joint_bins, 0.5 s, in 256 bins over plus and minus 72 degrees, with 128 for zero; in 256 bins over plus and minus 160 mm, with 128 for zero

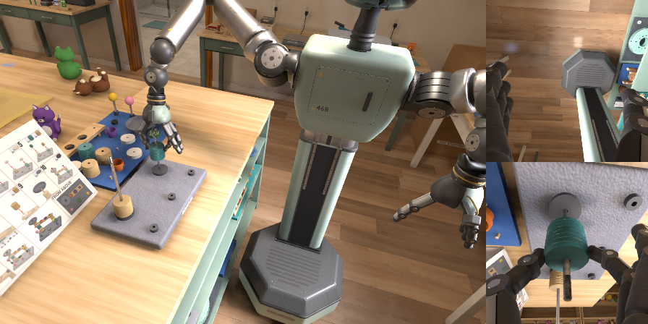R joints 42 132 -72 126 -37 15 -5, 269 -568 982, 31 7 -95, -21 98 1, 44, tips 0 -32 145, 23 78 145, 0 29 146, -23 87 141. L joints 143 48 -127 128 -74 29 -107, 415 250 1089, 0 0 -100, 0 -100 0, 126, tips 0 76 145, 23 -74 147, 0 -74 147, -23 -74 147. Torso joints 743. Base. Camera 987 -59 1611, -75 -20 -63, -31 95 7

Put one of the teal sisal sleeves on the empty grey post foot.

144 126 91 124 159 125 110 58 128 128 128 128 128 128 128 128 128 128 128 128 128 128 128 128 128 128 128 255 128 128 128 128 128 128 128 128 128 128 128 128 128 128 128 128
